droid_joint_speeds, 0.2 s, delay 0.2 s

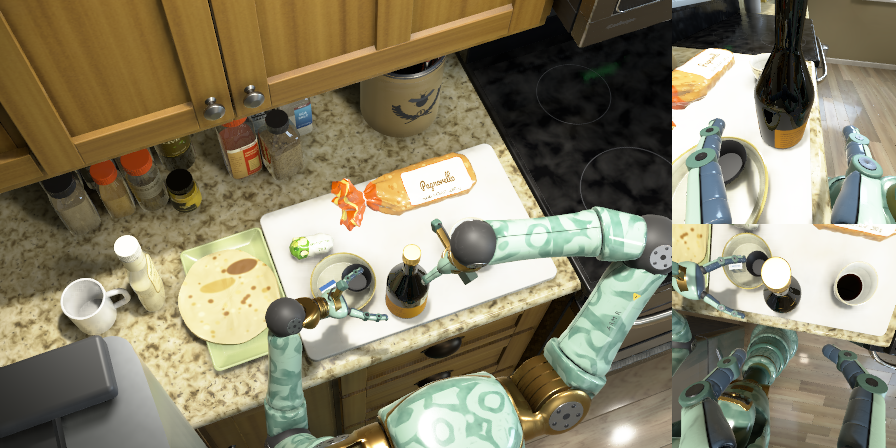R joints 155 45 -108 127 127 -80 152, 275 -91 277, 24 8 -97, 23 -97 -2, 56, tips 0 -34 96, 0 34 96. L joints 25 14 -9 126 79 -91 58, 334 7 128, 9 -92 -38, -100 -9 0, 83, tips 0 50 96, 0 -49 97. Torso joints 398. Camera -185 225 1477, 44 -14 -89, -34 -94 -2

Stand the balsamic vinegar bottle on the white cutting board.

[0.00, 0.00, 0.00, 0.00, 0.00, 0.00, 0.00, 0.32, 0.000, 0.000, 0.000, 0.000, 0.000, 0.000, 0.01, 0.03, 0.04, 0.02, 0.05, -0.02, 0.02, 0.00, 0.000, 0.000, 0.000, 0.000, 0.000, 0.000, 0.000]
